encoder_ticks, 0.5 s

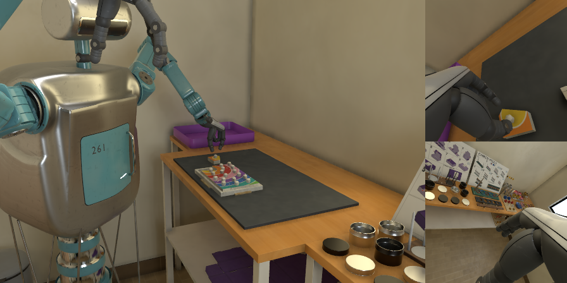R joints 123 52 -55 93 83 -115 36, 467 -322 474, 0 0 -100, 100 0 0, 96, tips 15 -12 123, 21 106 124, 4 106 125. L joints 51 126 -87 138 32 -53 117, 219 566 70, -1 0 -100, -37 -93 0, 16, tips 15 -25 124, 15 -69 126, 7 -43 74. Torso joints 269. Base. Camera 811 -779 496, -40 88 -26, 91 41 0
3450,2645,1422,3105,2990,741,2462,96,15,-12,123,21,106,124,4,106,125,2626,3487,1062,3615,2412,1443,3383,16,15,-25,124,15,-69,126,7,-43,74,269,0,0,2048

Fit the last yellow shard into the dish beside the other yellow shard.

3450,2645,1422,3105,2990,741,2462,96,15,-12,123,21,106,124,4,106,125,2631,3484,1028,3608,2369,1463,3394,16,15,-25,124,15,-69,125,7,-44,73,269,0,0,2048
